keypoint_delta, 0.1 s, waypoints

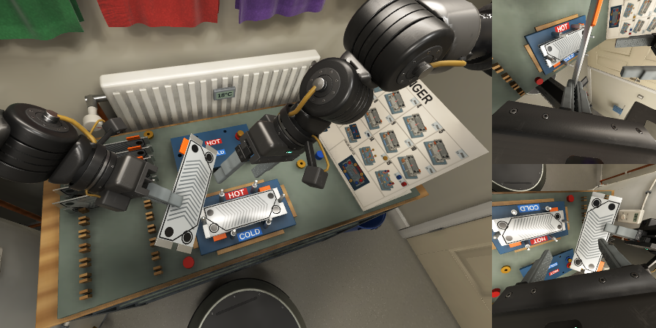R 36 383 191, -52 84 -17, -74 -54 -40, 88. L -84 412 142, 71 70 -7, 69 -71 -16, 3. Base. Camera 638, 10 87 48, 99 -12 0

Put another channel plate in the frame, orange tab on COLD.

R504492497489498493483488528 L522500491507491525514486519 B500500500
